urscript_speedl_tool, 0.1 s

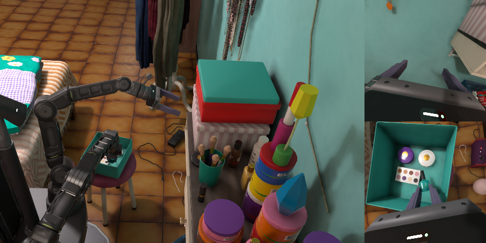R -279 1439 1298, -6 96 29, 99 3 13, 25. L 56 958 1220, 93 37 -1, 2 -6 -100, 109. Camera 1982, 5 65 76, 100 -8 0

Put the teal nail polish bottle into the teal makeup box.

speedl(in_tool([-0.016, 0.004, 0.044, -0.02, -0.01, 0.08]), a=5) # right
rq_move(253) # right
speedl(in_tool([0.000, 0.000, 0.000, 0.00, 0.00, 0.00]), a=5) # left
rq_move(3) # left
